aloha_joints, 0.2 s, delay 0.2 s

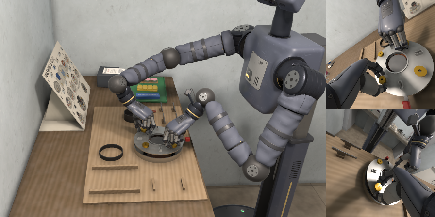R joints 70 18 -76 58 104 -101 -113, 525 -94 928, 0 1 -100, -89 45 1, 23, tips 15 28 125, 24 67 126, 6 65 125, -10 41 66, -21 39 60. L joints 20 8 -49 122 -12 -109 54, 429 28 929, 0 -1 -100, -99 -16 0, 23, tips 16 -27 125, 24 -66 125, 6 -64 126, -10 -40 66, -21 -39 60. Torso joints 756. Base. Camera 798 1145 1732, -24 -84 -48, -97 24 5
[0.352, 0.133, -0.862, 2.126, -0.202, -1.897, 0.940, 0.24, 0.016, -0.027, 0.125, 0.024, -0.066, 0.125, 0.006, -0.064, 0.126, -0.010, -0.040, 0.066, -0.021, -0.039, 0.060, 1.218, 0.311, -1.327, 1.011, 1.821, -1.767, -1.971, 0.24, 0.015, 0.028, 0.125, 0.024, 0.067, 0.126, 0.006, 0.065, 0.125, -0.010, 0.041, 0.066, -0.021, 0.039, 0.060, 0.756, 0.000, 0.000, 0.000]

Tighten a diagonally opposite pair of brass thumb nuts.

[0.398, 0.333, -0.810, 2.183, 0.240, -1.606, 0.541, 0.03, 0.015, -0.039, 0.121, 0.023, -0.060, 0.123, 0.006, -0.058, 0.123, -0.010, -0.040, 0.063, -0.020, -0.039, 0.056, 1.144, 0.505, -1.263, 1.274, 1.828, -1.434, -1.430, 0.02, 0.017, 0.042, 0.121, 0.023, 0.059, 0.123, 0.006, 0.060, 0.123, -0.010, 0.041, 0.063, -0.020, 0.039, 0.056, 0.756, 0.000, 0.000, 0.000]
